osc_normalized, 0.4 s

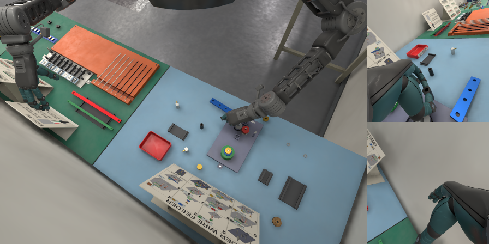R 405 -467 411, 0 0 -100, 100 0 0, 96, tips 15 -12 123, 21 106 124, 4 106 125, -13 107 122. L 340 166 86, -26 -13 -96, -35 93 -4, 5, tips 18 -32 106, 19 -60 108, 6 -44 63, -10 -42 56. Base. Camera 751 64 974, -40 -12 -91, -6 99 -10

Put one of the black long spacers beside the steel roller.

[0.000, 0.000, 0.000, 0.000, 0.000, 0.000, -1.00, 0.000, 0.000, 0.000, 0.000, 0.000, 0.000, 0.000, 0.000, 0.000, 0.000, 0.000, 0.000, 0.000, -0.001, -0.061, 0.000, 0.000, 0.000, 1.00, 0.000, 0.000, 0.000, 0.003, 0.007, -0.003, 0.000, -0.006, -0.006, 0.000, -0.006, 0.001, 0.000, 0.000, 0.000]
